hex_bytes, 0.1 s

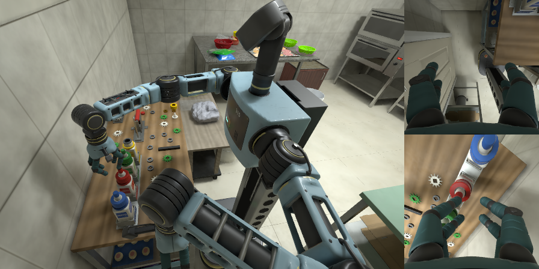R -318 557 431, -1 100 -1, -75 -1 -66, 31, tips 19 -25 133, 19 22 131, -19 22 131, -19 -22 131. L -42 490 153, 0 100 0, -18 0 98, 112, tips 19 66 131, 19 -66 131, -19 -66 131, -19 66 131. Base. Camera 1628, 3 66 75, 100 -5 0

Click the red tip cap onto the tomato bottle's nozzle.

8037C57F1800800800B117FE80F7F78008008008008008008008008007F78047FC800800800000800800800800800800800800800800800800800800800
